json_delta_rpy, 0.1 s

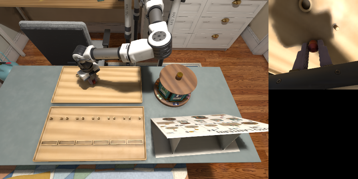R 632 -231 829, -1 0 -100, -89 46 1, 21. Base. Camera 1018 111 1509, -50 -11 -86, -25 97 2

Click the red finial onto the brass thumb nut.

{"arm": {"position": {"x": 0.1, "y": 0.8, "z": 7.7}, "grip": 0.00}}
